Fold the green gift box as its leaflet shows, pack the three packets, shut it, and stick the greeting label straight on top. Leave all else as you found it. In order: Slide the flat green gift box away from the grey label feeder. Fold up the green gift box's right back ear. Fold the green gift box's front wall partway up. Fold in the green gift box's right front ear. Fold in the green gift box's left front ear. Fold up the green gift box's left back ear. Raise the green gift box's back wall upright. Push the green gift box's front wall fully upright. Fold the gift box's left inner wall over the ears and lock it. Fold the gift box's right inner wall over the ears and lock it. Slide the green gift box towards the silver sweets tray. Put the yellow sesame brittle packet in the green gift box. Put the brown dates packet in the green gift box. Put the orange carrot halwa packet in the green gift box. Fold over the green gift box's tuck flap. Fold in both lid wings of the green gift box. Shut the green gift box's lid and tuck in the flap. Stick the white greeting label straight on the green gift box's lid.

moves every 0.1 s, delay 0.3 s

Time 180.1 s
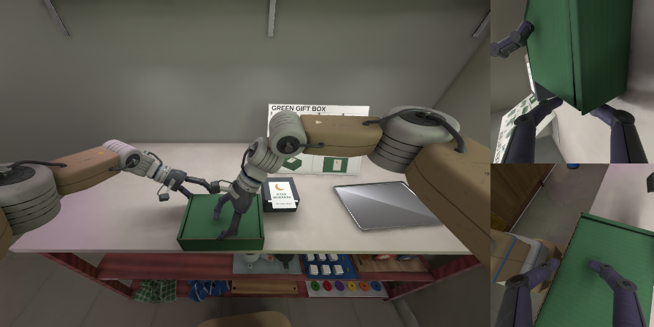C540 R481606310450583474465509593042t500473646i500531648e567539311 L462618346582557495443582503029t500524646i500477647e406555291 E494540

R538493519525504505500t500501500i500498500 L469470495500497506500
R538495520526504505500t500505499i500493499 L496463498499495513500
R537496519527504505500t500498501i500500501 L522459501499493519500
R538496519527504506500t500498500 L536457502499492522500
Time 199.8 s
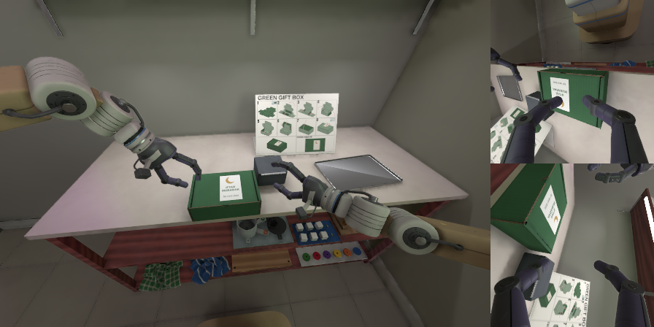C540 R522591342429517568482402506070t500456646i500542646e625574273 L454586332550586507414550489030t500524646i500477647e387520278 E494540

L494497497
hold
hold
hold
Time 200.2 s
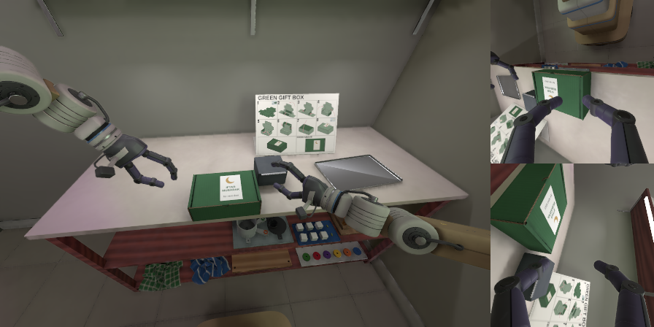C540 R522591342429517568482402506070t500456646i500542646e625574273 L443583329550586507414550489030t500524646i500477647e383518274 E494540

hold
L500499500
L501499501
hold
hold
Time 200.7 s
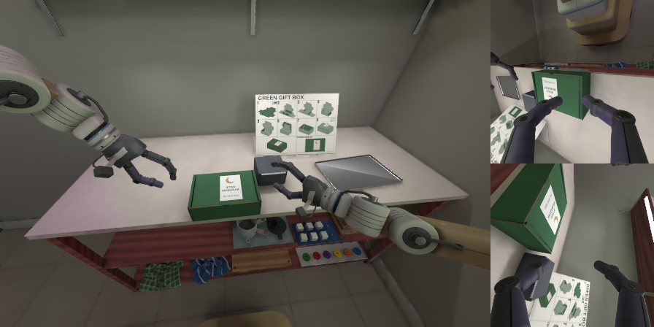C540 R522591342429517568482402506070t500456646i500542646e625574273 L443583330550587506414550489030t500524646i500477647e383518274 E494540

hold
hold
hold
hold
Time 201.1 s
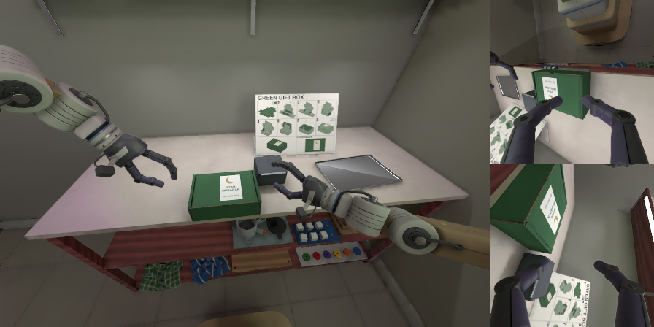C540 R522591342429517568482402506070t500456646i500542646e625574273 L443583330550587506414550489030t500524646i500477647e383518274 E494540

hold
hold
hold
hold
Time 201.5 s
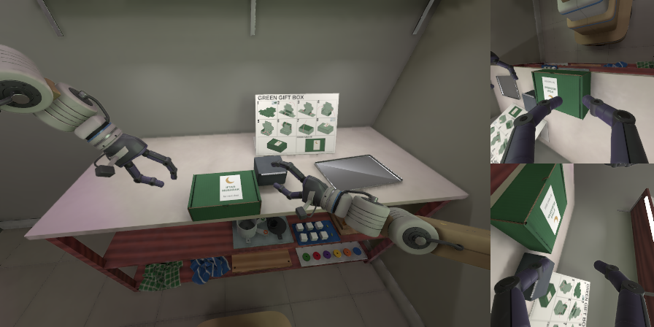C540 R522591342429517568482402506070t500456646i500542646e625574273 L443583330550587506414550489030t500524646i500477647e383518274 E494540

hold
hold
hold
hold
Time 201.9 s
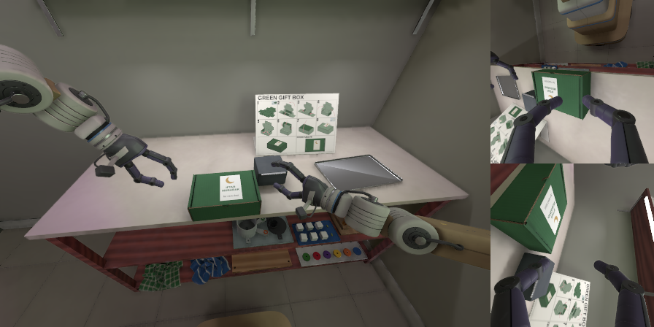C540 R522591342429517568482402506070t500456646i500542646e625574273 L443583330550587506414550489030t500524646i500477647e383518274 E494540

done
